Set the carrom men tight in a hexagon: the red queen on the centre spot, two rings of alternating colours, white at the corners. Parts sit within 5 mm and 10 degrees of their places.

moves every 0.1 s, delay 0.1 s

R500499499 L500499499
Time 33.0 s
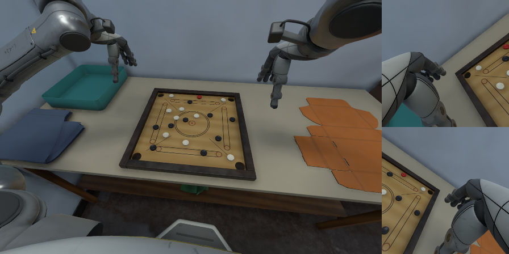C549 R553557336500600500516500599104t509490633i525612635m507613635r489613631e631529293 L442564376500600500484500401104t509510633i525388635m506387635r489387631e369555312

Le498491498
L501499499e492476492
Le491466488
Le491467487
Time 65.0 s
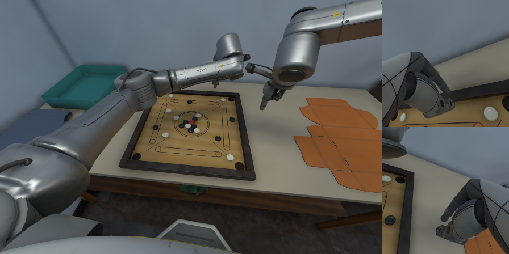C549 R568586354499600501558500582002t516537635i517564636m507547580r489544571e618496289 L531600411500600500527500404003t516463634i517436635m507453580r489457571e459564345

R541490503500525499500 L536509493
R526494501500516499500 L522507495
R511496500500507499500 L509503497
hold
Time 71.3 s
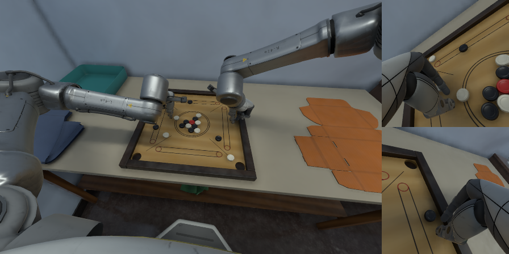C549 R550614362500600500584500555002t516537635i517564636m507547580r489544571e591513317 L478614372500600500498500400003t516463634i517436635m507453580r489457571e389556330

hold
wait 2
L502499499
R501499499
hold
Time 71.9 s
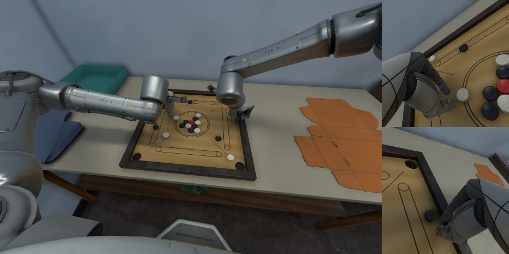C549 R550614362500600500584500555002t516537635i517564636m507547580r489544571e591513317 L478614372500600500498500400003t516463634i517436635m507453580r489457571e389556331

hold
hold
L500507499
L501513500500501500500e503506501
L506512501500505500500
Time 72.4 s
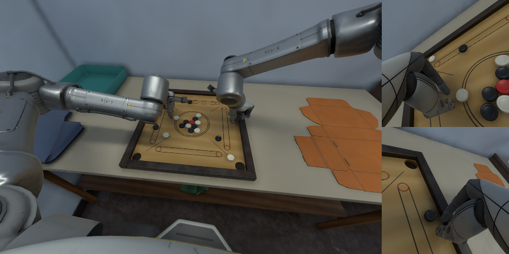C549 R550614362500600500584500555002t516537635i517564636m507547580r489544571e591513317 L478615372500600500498500400003t516463634i517436635m507453580r489457571e390557331

L511504502500510500500
L516500504500516500500
L518498506500520500500
L518498506501523500500
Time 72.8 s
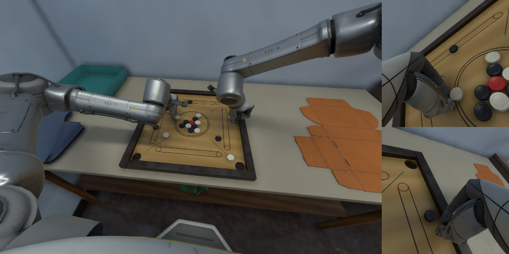C549 R550614362500600500584500555002t516537635i517564636m507547580r489544571e591513317 L481618373500600500489500401003t516463634i517436635m507453580r489457571e391558331

L517498504501524500500
L515499503500524499500e501493501
L514499501500524499500e500490501
L512499500500525499500
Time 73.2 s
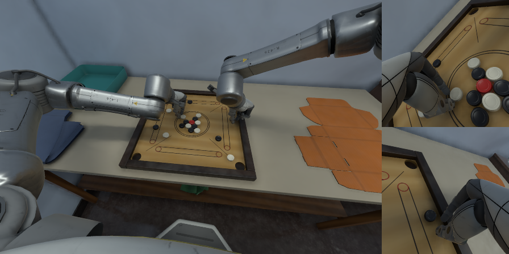C549 R550614362500600500584500555002t516537635i517564636m507547580r489544571e591513317 L488618375499600500458500409003t516463634i517436635m507453580r489457571e391556332

L511499499500525499500
L511498499500524500500
L512498498500523500500
L512498496500521499500
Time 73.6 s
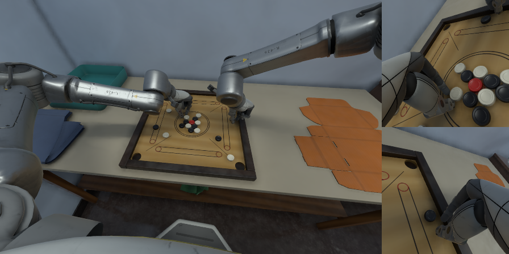C549 R550614362500600500584500555002t516537635i517564636m507547580r489544571e591513317 L493618375500600500429500429003t516463634i517436635m507453580r489457571e391551332

L510499495500518499500
L506499496500511500500
hold
L501499499500501500500
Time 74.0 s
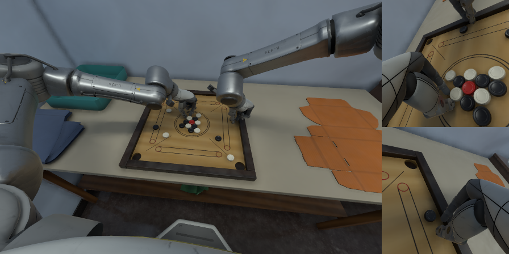C549 R550614362500600500584500555002t516537635i517564636m507547580r489544571e591513316 L497618374500600500412500452003t516463634i517436635m507453580r489457571e394547334

L500499499
hold
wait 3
L500500498
hold
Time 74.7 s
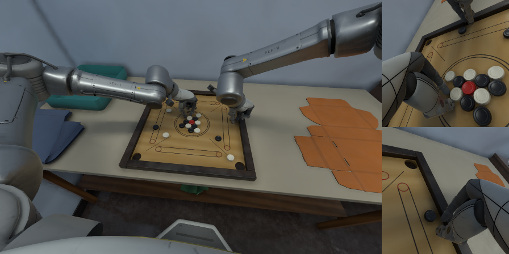C549 R550614362500600500584500555002t516537635i517564636m507547580r489544571e591513317 L498618374500600500412500453003t516463634i517436635m507453580r489457571e394547334

hold
hold
R501507499 L500490501
R501513500 L499483503
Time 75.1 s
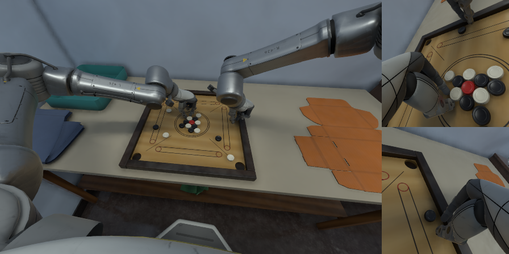C549 R550614362500600500584500555002t516537635i517564636m507547580r489544571e591513317 L498618374500600500412500453003t516463634i517436635m507453580r489457571e394547334

R502511507 L499483507
R502504515500499500500 L500489511500501500500
R500500522500496500500 L501492520500503500500e511488506
R497499524500493500500 L502491527500504500500
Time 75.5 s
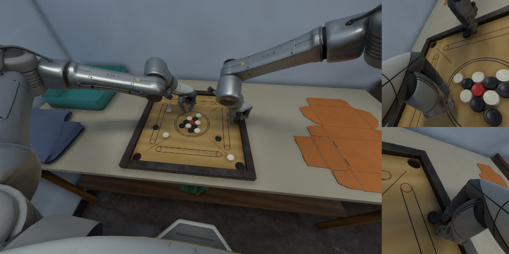C549 R551618366500600500583500556002t516537635i517564636m507547580r489544571e591516318 L497613378500600500411500454003t516463634i517436635m507453580r489457571e394543334

R494499521501491500500 L502492531500504500500
R492500515501489500500 L501495531500504500500
R490499510501489500500 L501498531501504500500
R490499507500489500500 L501501531501504500500
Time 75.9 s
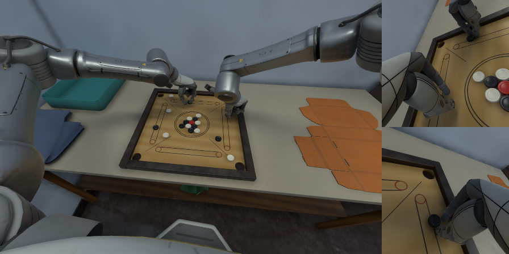C549 R548619374501600500575500567002t516537635i517564636m507547580r489544571e589518319 L498611391500600499408500460003t516463634i517436635m507453580r489457571e400539337

R491499505500486501500 L501506531501504501500
R492499504500481501500 L501508530500504501500
R493499503501477501500e508497496 L501507522
R492499503501475500500 L501504513501501500500
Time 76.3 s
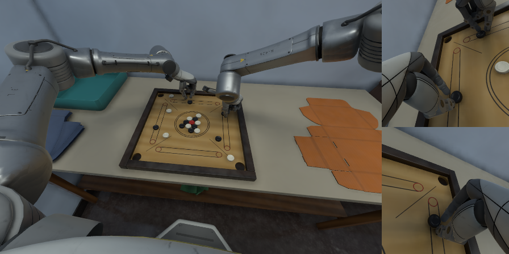C549 R545619376500600499561500579002t516537635i517564636m507547580r489544571e590518319 L498613402500600499406500465003t516463634i517436635m507453580r489457571e408543340

R491498502501475500500 L500502505
R488498500500475500500 L500500501
R485499498500475501500
R481499496500475501500
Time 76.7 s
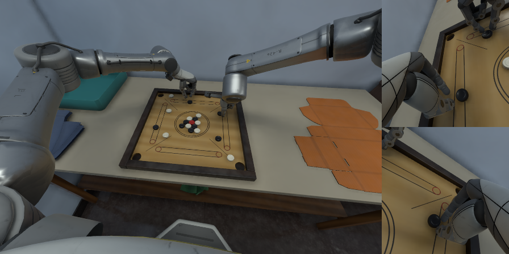C549 R540618378501600500525500597002t516537635i517564636m507547580r489544571e593516317 L498614406500600500406500466003t516463634i517436635m507453580r489457571e410545341

R472499490500478501500
R463499484500482501500
R460499481500493500500
R465499481500503500500
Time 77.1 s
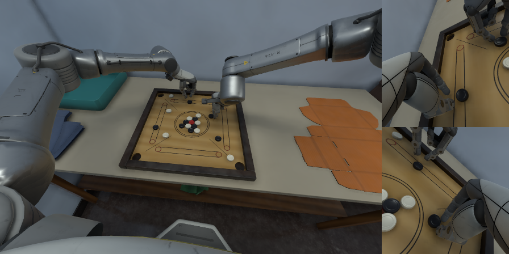C549 R527618374500600500497500600002t516537635i517564636m507547580r489544571e593516317 L498614406500600500406500465003t516463634i517436635m507453580r489457571e410545341

R474500485
R482499491500500501500
R491499495
hold
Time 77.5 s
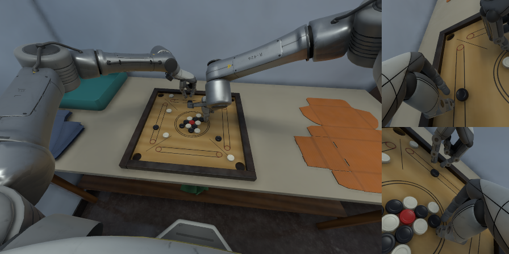C549 R517618369500600500500500600002t516537635i517564636m507547580r489544571e585516320 L498614406500600500406500465003t516463634i517436635m507453580r489457571e410545341

hold
hold
R503491499 L501506499
R504483498500499500500 L501512498
R499479491501496500500 L503511490e502504501
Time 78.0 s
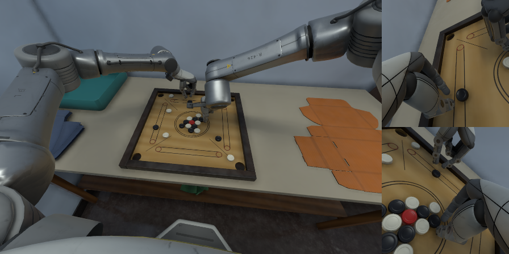C549 R517617369500600500500500600002t516537635i517564636m507547580r489544571e585516320 L498615406500600500406500465003t516463634i517436635m507453580r489457571e411545341

R492481481501491500500 L506503480e497497499
R482478467500484500500e501481492 L507498465e489492495
R475476456500478500500e501479490 L506498454e483493493
R472481450500474500500e500483492 L504499452e483495492
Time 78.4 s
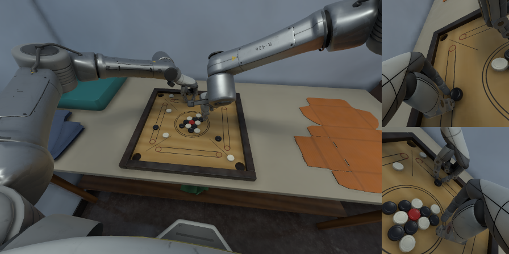C549 R514609362500600501487499599002t516537635i517564636m507547580r489544571e586509316 L500618399500600500406500465003t516463634i517436635m507453580r489457571e408544340

R473489451499475500500 L505500457
R480496463499481500500 L505500468
R487500476499487500500 L505500479499501500500
R494501489 L503500490
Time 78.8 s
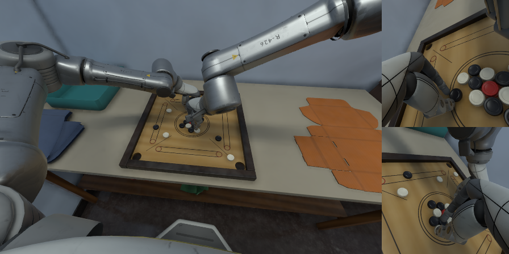C549 R504604346500600501458499591002t516537635i517564636m507547580r489544571e585503314 L501618384500600501406500465003t516463634i517436635m507453580r489457571e401543338

L502500496
R501500499
hold
hold
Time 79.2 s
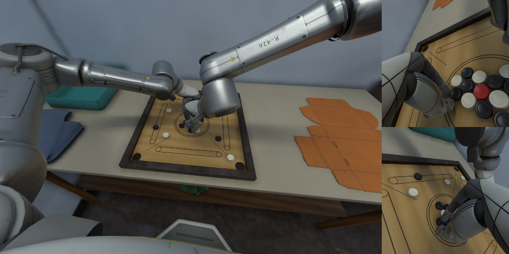C549 R502604342500600500451500587002t516537635i517564636m507547580r489544571e585503314 L502618380500600500406500466003t516463634i517436635m507453580r489457571e401543337

hold
L501498499
hold
hold
hold
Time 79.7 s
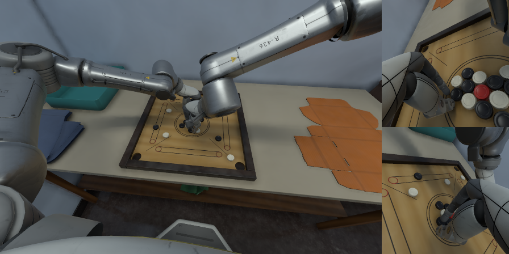C549 R502604342500600500452500588002t516537635i517564636m507547580r489544571e585503314 L502618380500600500406500466003t516463634i517436635m507453580r489457571e401543338

L500490501
L498483502500499500500
L491483498500496500500
R500499498 L481489492500491500500
L465491486500485500500
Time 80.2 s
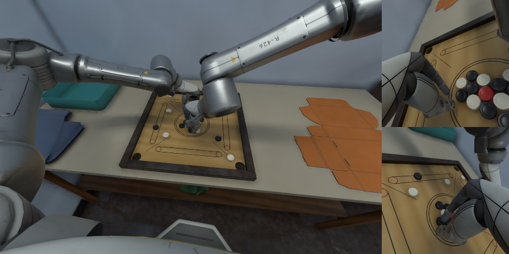C549 R502604342500600500452500588002t516537635i517564636m507547580r489544571e585503314 L502614381500600500406500465003t516463634i517436635m507453580r489457571e399540336

R498498499 L453490481500479500500
R491496500 L447492478500477500500
R480492502 L446495478500476500500
R464490504 L446500478500476500500e462499463
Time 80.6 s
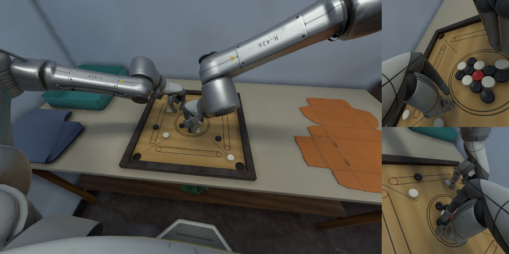C549 R501604342500600500452500588002t516537635i517564636m507547580r489544571e584503315 L486610375500600500417500444003t516463634i517436635m507453580r489457571e383540326

R451491507 L447504478499476500500
R444498508 L447508478499476501500
R446506507e450513510 L449510479499477501500
R459509505 L461509484500482501500
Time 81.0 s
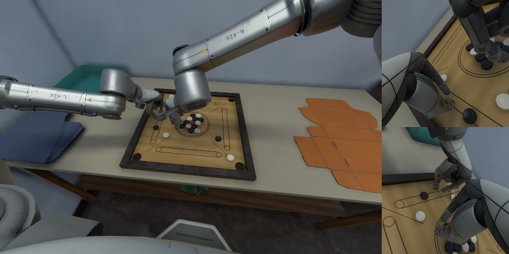C549 R485601344501600500452501588002t516537635i517564636m507547580r489544571e568504319 L464611367501600500441501420003t516463634i517436635m507453580r489457571e367540310

R475507503 L476506490500489501500
R490503501 L490502495500495501500
R498501499
hold
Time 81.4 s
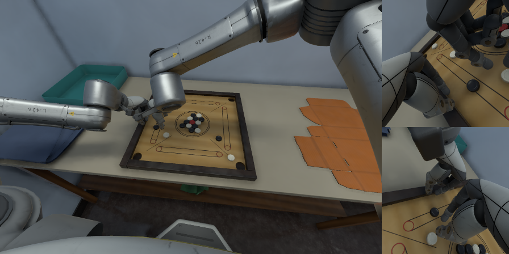C549 R470604347501600500452501588002t516537635i517564636m507547580r489544571e557507321 L450614362500600500460500408003t516463634i517436635m507453580r489457571e362540301

hold
R500509496
R500519493
R501524492
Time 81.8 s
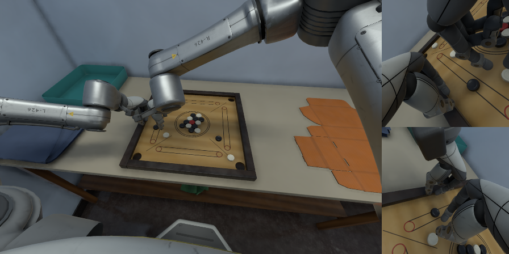C549 R470605347500600500452500588002t516537635i517564636m507547580r489544571e556508321 L449614362500600500460500408003t516463634i517436635m507453580r489457571e362540301

R501523493
R501521495
R502518497501499500500
R508511500501497500500
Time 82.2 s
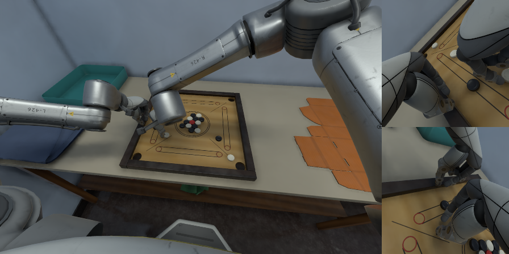C549 R470615344500600500452500588002t516537635i517564636m507547580r489544571e553514323 L449614362500600500460500408003t516463634i517436635m507453580r489457571e362540301

R518504503500494500500
R531499507500488501500 L505498498
R540499509500483501500 L509497498
R541499510500481500500e539490494 L515497497
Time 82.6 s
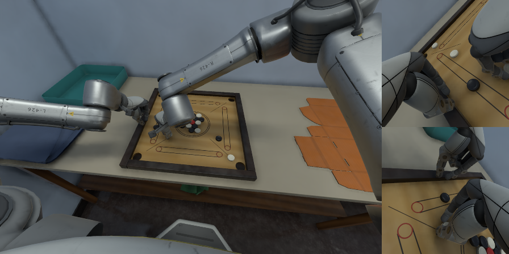C549 R475618345500600500446500584002t516537635i517564636m507547580r489544571e561515324 L450614361500600500460500408003t516463634i517436635m507453580r489457571e362540301

R535499510499483500500e527489493 L518499496
R524499509499488500500e515489494 L515501496
R515499507500493500500e507493496 L509501497
R508499503e502496498 L504500498
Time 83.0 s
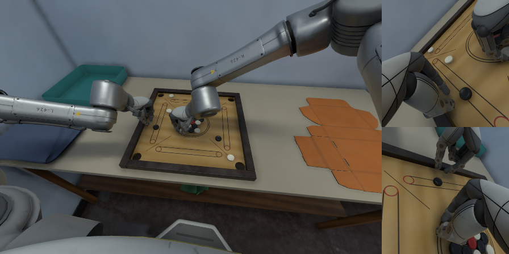C549 R490618350500600500426500568002t516537635i517564636m507547580r489544571e573511321 L456614360500600500460500408003t516463634i517436635m507453580r489457571e364542306

R503499499500499500500
R501499498
hold
L501500499
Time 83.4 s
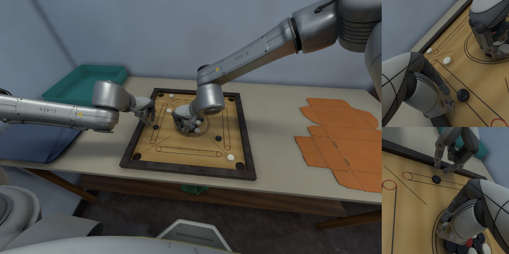C549 R492618351500600500424500565002t516537635i517564636m507547580r489544571e574510320 L457614360500600500460500408003t516463634i517436635m507453580r489457571e365543306

hold
hold
hold
R500500497
hold
